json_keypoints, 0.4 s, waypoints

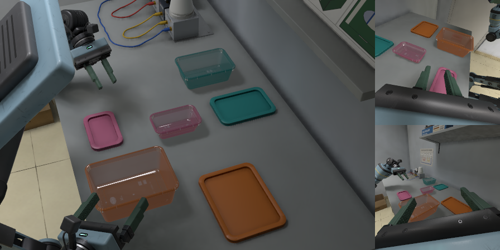R 425 -138 1065, 40 91 -7, 87 -36 32, 110. L 335 377 950, 48 -69 -54, -84 -54 -5, 35. Camera 558 -712 1842, 1 71 -70, 100 -1 0
{"right": {"points": [377.2, -247.8, 1073.4, 368.5, -114.8, 1043.9, 482.3, -161.6, 1086.1]}, "left": {"points": [277.4, 460.5, 1014.8, 312.1, 362.4, 948.9, 358.0, 392.2, 951.6]}}

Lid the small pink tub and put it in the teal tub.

{"left": {"points": [277.8, 432.8, 957.3, 280.8, 343.4, 872.8, 332.5, 361.6, 873.1]}}
